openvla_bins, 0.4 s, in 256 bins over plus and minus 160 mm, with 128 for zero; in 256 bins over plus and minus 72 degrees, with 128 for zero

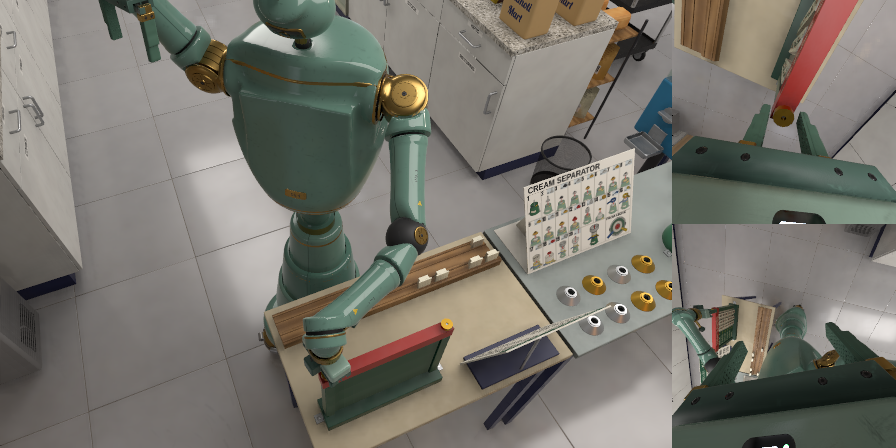R -360 -323 884, -5 71 70, -75 -49 45, 110. L -19 327 1090, 1 61 79, 57 65 -51, 38. Base. Camera 1364, 0 -61 -79

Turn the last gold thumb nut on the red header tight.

128 128 128 128 128 128 255 128 128 128 127 78 63 88 128 128 128
